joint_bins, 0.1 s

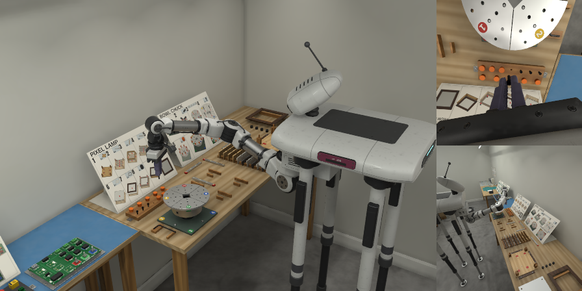R joints 16 106 -78 77 -77 105 -133, 758 240 1045, 0 0 -100, -31 95 0, 8. Torso joints 581. Base. Camera -488 1559 2063, 51 -73 -45, -82 -57 -2

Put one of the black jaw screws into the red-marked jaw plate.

136 130 132 145 134 127 109 1 128 128 128 128
